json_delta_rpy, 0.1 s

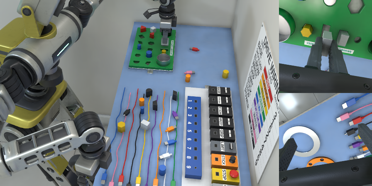R 380 -315 982, 0 0 -100, 0 100 0, 110. L 329 466 924, 0 0 -100, -25 97 0, 13. Base. Camera 680 -759 1800, -26 68 -69, 93 36 0

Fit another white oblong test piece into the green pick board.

{"left": {"position": {"x": 0.0, "y": 0.5, "z": -1.0}, "grip": 0.00}}
